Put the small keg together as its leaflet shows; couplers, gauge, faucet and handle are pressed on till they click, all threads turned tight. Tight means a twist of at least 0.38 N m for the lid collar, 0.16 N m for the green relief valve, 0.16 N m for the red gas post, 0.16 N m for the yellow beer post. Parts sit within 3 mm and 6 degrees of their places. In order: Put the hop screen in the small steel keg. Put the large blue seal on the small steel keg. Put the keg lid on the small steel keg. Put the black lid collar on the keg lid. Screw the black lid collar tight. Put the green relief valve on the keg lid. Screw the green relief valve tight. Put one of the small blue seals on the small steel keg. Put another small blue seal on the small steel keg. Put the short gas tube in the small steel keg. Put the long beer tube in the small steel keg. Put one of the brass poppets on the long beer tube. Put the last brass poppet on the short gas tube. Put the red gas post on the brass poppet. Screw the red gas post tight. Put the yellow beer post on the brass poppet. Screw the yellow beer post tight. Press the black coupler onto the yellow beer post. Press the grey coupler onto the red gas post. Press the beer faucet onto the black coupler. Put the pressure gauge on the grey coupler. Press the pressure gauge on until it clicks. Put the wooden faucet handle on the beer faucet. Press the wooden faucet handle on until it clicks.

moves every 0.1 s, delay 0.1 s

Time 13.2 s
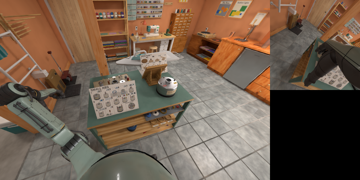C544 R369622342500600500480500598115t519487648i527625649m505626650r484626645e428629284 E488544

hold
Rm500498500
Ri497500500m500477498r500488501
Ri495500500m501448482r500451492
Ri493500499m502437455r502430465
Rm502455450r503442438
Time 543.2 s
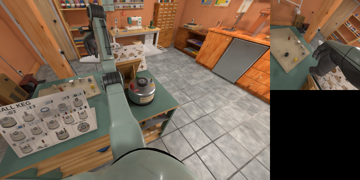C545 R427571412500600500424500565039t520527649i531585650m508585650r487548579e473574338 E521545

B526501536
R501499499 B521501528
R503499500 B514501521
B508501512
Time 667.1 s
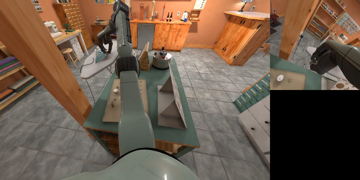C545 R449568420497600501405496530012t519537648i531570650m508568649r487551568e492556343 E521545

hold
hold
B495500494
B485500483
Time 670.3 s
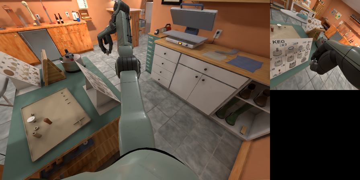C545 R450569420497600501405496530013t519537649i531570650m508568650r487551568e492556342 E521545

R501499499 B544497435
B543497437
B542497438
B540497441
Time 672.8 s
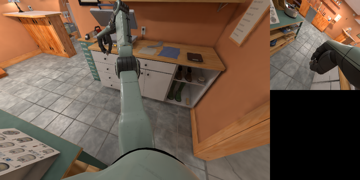C545 R449568420496600501405496530013t520537649i531570650m508568650r487551568e492557343 E521545

B507500508
B511500512
B514500515
Rt500509497m499498498 B517500519
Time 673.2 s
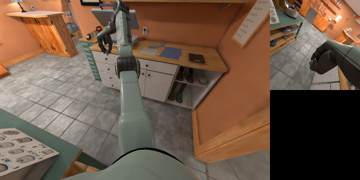C545 R449568420496600501405496530013t520537649i531570650m508568650r487551568e492557342 E521545

B520501522
R499500500 B523501526
B526501528
B529501530
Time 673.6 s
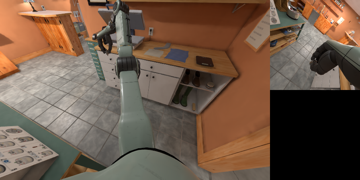C545 R449568420496600501405496530013t519537648i531570650m507568649r487551568e492557342 E521545

B532501534
R500500500 B534502537
B537502539
B540502540
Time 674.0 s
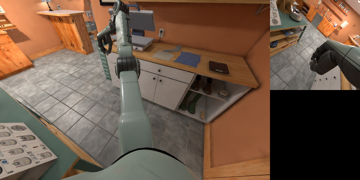C545 R449568420496600501405496530013t519537648i531570650m507568649r487551568e493557341 E521545

B543502542
B545503544
B547503546
B549503546
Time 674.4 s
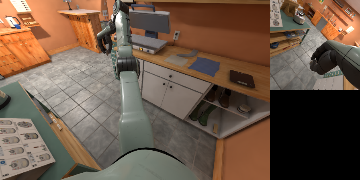C545 R449568420496600501405496530013t519537648i531570650m507568649r487551568e493557340 E521545

R499499500 B552503547
B554503550
B556504552
R499501500 B557504553
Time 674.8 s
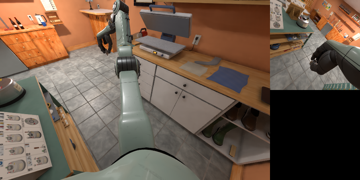C545 R449568420496600501405496530013t519537648i531570650m507568649r487551568e493557340 E521545

B558504552
B560504553
B562504556
B563504557
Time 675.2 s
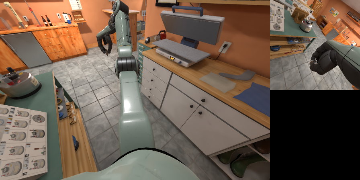C545 R449568420496600501405496530013t519537648i531570650m507568649r487551568e493557340 E521545

B563504558
B564504559
B565504560
Rt502509498i499492497m501498500 B565504561
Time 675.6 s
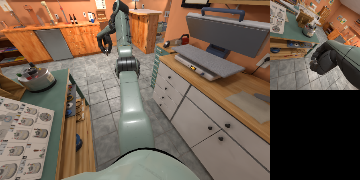C545 R449568420496600501405496530013t519537648i531570650m507568649r487551568e493557340 E521545

B566505562
B566505562
B566505560
B566504560
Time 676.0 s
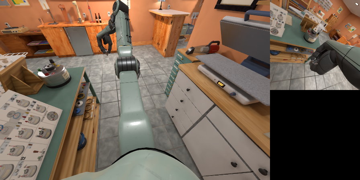C545 R449569420496600501405496530013t519537648i531569650m508568650r487551568e493557339 E521545

B566504559
B566504560
B565504559
B564504558
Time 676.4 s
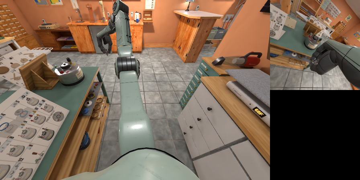C545 R449568420496600501405496530013t519537648i531569650m508568650r487551568e493557339 E521545

B563504557
B563504556
B562504555
B560503553
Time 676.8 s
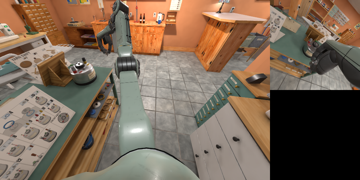C545 R449568420496600501405496530013t519537648i531569650m508568650r487551568e493557340 E521545

B558503551
B557503551
B556503550
Rt503509498 B554502547
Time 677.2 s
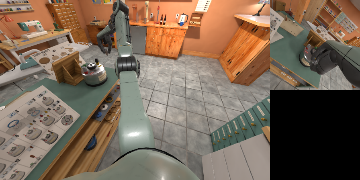C545 R449568420496600501405496530013t519537648i531569650m508568650r487551568e493557340 E521545

B552502545
B549502544
R500499499 B547502543
B545502540
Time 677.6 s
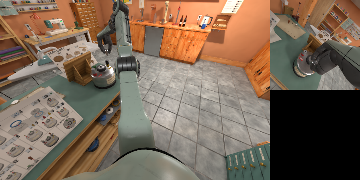C545 R449569420496600501405496530013t520536648i531569650m508568650r487551568e492557340 E521545

B543502538
B540501536
B538501533
B536501531
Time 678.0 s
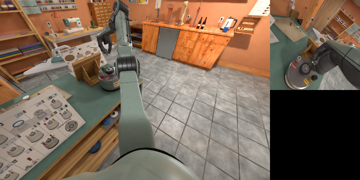C545 R449569420497600501405496530013t520536649i531569650m508568650r487551568e492557340 E521545

B533501529
B529501526
B526500523
B524500520
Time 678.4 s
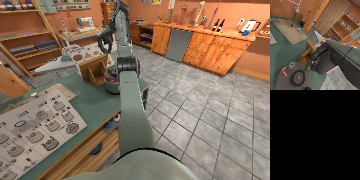C545 R449569420497600501405496530013t520536648i531569650m508568650r487551568e492557341 E521545

R502499499 B521500519
B518500517
R501499500 B515500514
B511500512
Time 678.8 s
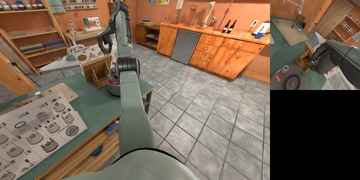C545 R449569420496600501405496530013t520536649i531569650m508568650r487551568e492557342 E521545

B508500509
B505500507
hold
hold
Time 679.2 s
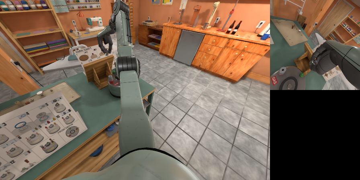C545 R449568420496600501405496530013t520536649i531569650m508568650r487551568e492556342 E521545

hold
hold
hold
hold
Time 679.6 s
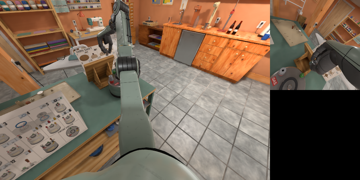C545 R449568420496600501405496530013t520536649i531569650m508568650r487551568e492557343 E521545

hold
hold
R512506502500504500500
R525513504500508500500
R534519507500511500500t502510498
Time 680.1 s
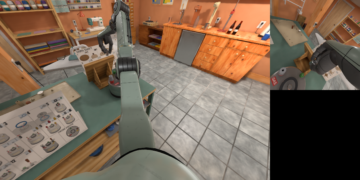C545 R452569421497600501405496532013t520536649i531569650m508568650r487551568e493559343 E521545

R539522508500513500500t502511497i498492497m499497499
R540523507500513500500t502513497i498491497
R539524506500513500500
R538526506499513500500
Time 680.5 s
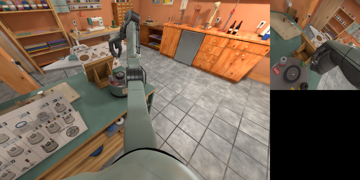C545 R468579424497600502413496549013t520537649i531569650m508567650r487551568e501574344 E521545

R535526506499513500500m500497498
R526524505500511500500t502511497m500498499
R517522503500508499500t501508498i498492497m500499499
R508518502500504499500
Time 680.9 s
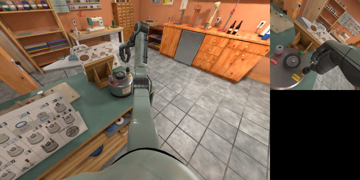C545 R483590426496600502424496565012t520537649i531569650m508567650r487551568e509587342 E521545

R503514501
R501508500t502509498
hold
hold
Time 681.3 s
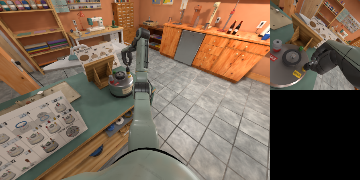C545 R485597427497600502426496568013t519537649i531569650m508568650r487551568e510593340 E521545

hold
hold
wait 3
R499501500502501498500
R499502500504502496500
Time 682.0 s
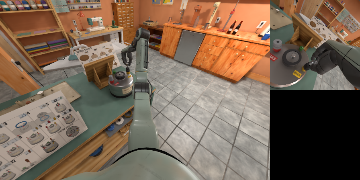C545 R485597427497600502426496568013t519536649i531569650m508568650r487551568e510593340 E521545

R499503500
R500504500
R500505500
R500506500
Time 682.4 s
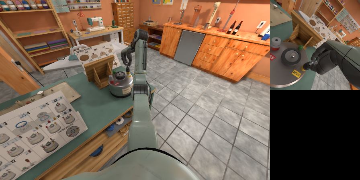C545 R485598427501600506427496569013t519536649i531569650m508568650r487551568e508596340 E521545

R500506499
R500505499
R500503500
hold
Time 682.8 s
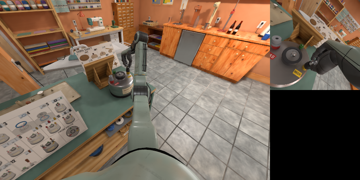C545 R485601427501600506427496569013t519536649i531569650m508568650r487551568e508598339 E521545

hold
R500502500t502516496i498489497m500496499
R500504500t503524492i497485495m500492497
R500506500t504527491i497484494m500491496
R500508500t504530489i496483492m500490495
R500511501t505533487i496481491m499488494
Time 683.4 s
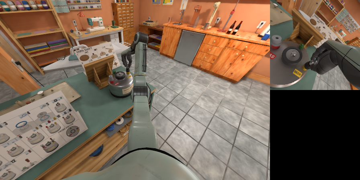C545 R485601427501600506427496569011t519538648i531569650m508567649r487551568e508598339 E521545

R500515501t505534486i496480491
R500518501
R500521501t505534486i496482493m499485492
R499523501
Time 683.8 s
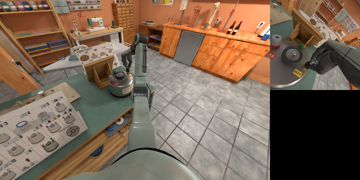C544 R485602428500600508428495569010t518539648i531569650m507567649r487551568e508599340 E521545

R499525502
R500524502
R500520502
R500513501
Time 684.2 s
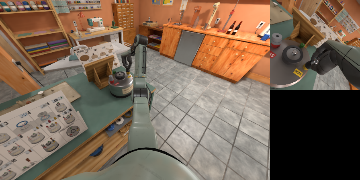C544 R485604428501600508427495569010t517539648i530569650m506566648r487551568e508600339 E521545

R500507502
R500502502
R500498501
R500498501
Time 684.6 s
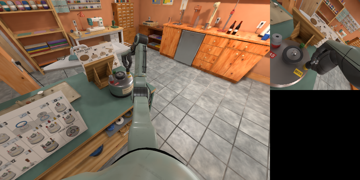C545 R485603427501600506427496569010t517539648i530569650m506566648r487551568e508599339 E521545

hold
R500498500
hold
Rt505526491i498486495m500489495
Rt501509498i499495499m500496499
Rt500499500i499500500m500500499
Ri499501500m500501500
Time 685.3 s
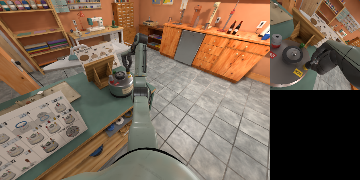C545 R485603427501600506427496569011t517538648i531569650m506566649r487551568e508599339 E521545

Rt500500499
R500499500i500501500m500501500
Rt500498499i500503499m500503499
Rt501495500i500508499m500510500r500499503
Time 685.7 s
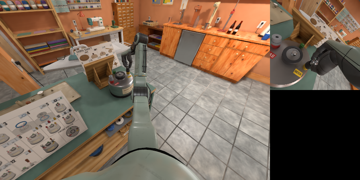C545 R485603427501600506427496569015t517536648i530571651m506568649r487551568e508599339 E521545

Rt502493501i500509500m501511501r500498507
Rt502497501i500506500r500497508
Rt501500501m501503501r500499507
Rt501502500m501501500r500499505
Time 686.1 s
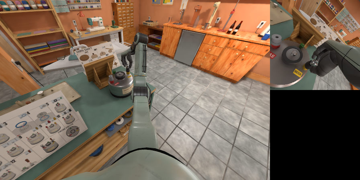C545 R485602427501600506427496569031t518530648i530580650m507579649r487549574e508599339 E521545

Rr500500503
hold
hold
R500485500t500498500i500502500m500503500
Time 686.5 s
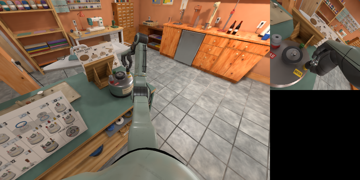C545 R485603427501600506427496569030t519532648i530580650m508580650r487548579e508599339 E521545

R498469499t500494500i500506500m500507500
R489462495500499500500t500491500i500509500m500509500
R478465491t500492500i500508500m500508500
R466474487500499500500
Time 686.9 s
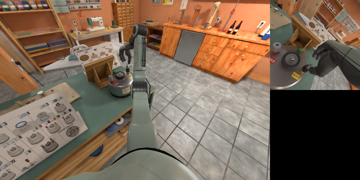C545 R481590426501600506427496568044t519525648i530588650m508588650r487548579e507591341 E521545

R457482484500498500500
R454488482499498500500
R453489482499498500500
R453490482
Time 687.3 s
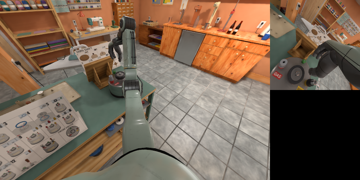C545 R463582419501600506425497566050t519522648i530591650m508591650r487548579e496588341 E521545

R453491482499498501500
R453492482499498501500
R453492482
R453492482500498500500
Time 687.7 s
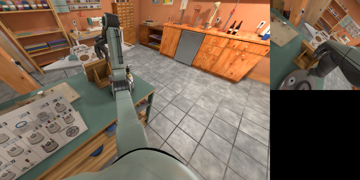C545 R441578410500600505424497564050t519522648i530591650m508591650r487548579e483588339 E521545

R452492481
R452492481499498501500
R452492482499498501500
R453493482500498501500
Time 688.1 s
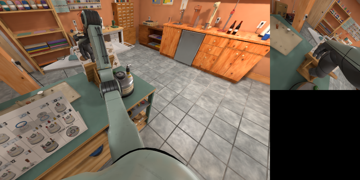C545 R420574402499600504422497562050t519522648i530591650m508591650r487548579e469585336 E521545

R453493481500498500500
R453493481500498500500
R453493482500498501500
R453492482
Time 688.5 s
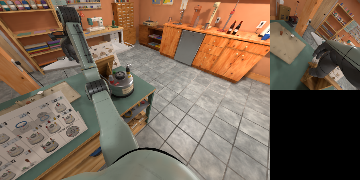C545 R398571394499600503420497560050t519522648i530591650m508591650r487548579e456580330 E521545

R453492482500499501500
R452492481499498501500
R453493481500498501500
R453493482500498501500
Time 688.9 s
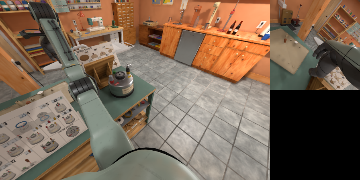C545 R377568386499600502419498558050t519522648i530591650m508591650r487548579e444572323 E521545

R455493483500498501500
R461493485
R468494487500499501500
R477496491
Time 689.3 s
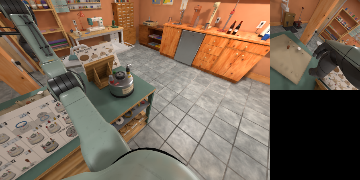C545 R358565378499600501417498556050t519522648i530591650m508591650r487548579e435561316 E521545

R484497495
R492498498
hold
hold
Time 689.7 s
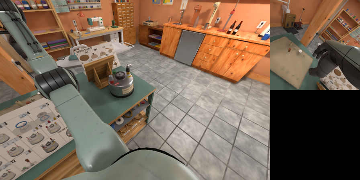C545 R352564376498600501417498556050t519522648i530591650m508591650r487548579e432554313 E521545

hold
hold
hold
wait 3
B497500497
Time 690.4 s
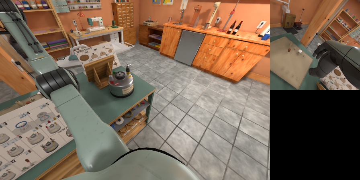C545 R352564376498600501417497556050t519522648i530591650m508591650r487548579e432555313 E521545

B494500494
B490500491
B487500488
B484500485
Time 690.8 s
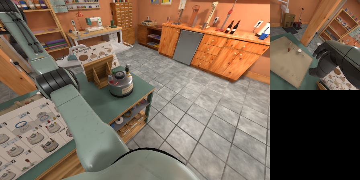C545 R352564376498600501417497556050t519522648i530591650m508591650r487548579e432555312 E521545

B482500483
B479500480
R501500501 B475501477
B472501474
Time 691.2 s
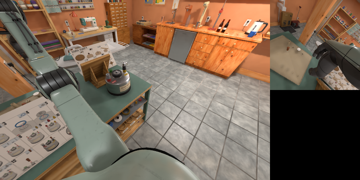C545 R352564376498600501417497556050t519522648i530591650m508591650r487548579e432555312 E521545

B470501473
B467501471
B464501468
B461501465
